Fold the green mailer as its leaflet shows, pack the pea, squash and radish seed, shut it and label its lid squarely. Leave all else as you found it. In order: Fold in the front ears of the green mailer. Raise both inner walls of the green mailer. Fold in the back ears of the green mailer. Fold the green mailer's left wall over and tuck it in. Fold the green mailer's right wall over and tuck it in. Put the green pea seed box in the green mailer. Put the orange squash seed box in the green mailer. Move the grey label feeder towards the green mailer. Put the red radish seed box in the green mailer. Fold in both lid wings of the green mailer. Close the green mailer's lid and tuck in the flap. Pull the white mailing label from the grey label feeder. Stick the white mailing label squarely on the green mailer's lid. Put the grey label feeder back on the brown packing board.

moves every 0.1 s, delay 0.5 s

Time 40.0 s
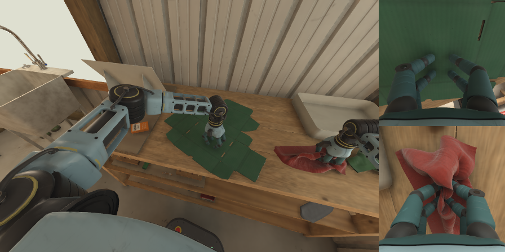C547 R650629325524597510478515404001t519498631i519515631m481511632r481495632e613571247 L527631344507600494576491435025t519520631i519479631m481480631r481520631e452558327 E522548

Rt500475501i500517501m500520500r500474500
Rt500472501i500521501m500523500r500472500 Li500498501
Rt500483500i500515501r500480500 Lm500489502
Ri500507500m500513500r500491499
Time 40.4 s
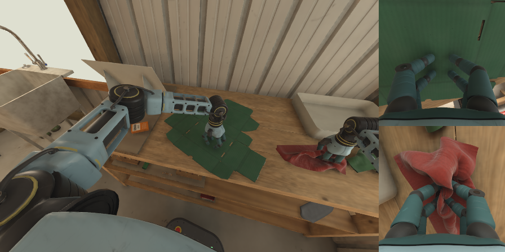C547 R654630328522597507461515409001t518497631i519514631m481511632r481495632e608569256 L528631344507600494576491435025t519520631i519479631m481480631r481520631e452558327 E522548

Rm500510500r500498500 Li500499501
Rm500509501
hold
Rm500507501
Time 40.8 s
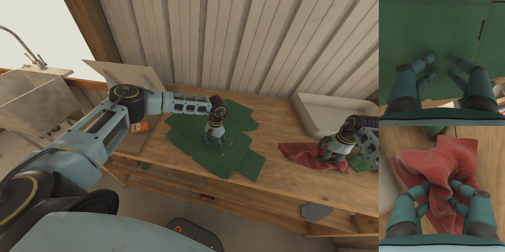C547 R655630328522597507458516411042t518471632i519529631m481526631r481472631e607569258 L527631344507600495576491435025t519520631i519479632m481480631r481520631e452558327 E522548

hold
Li500500501
Lm500490502
hold
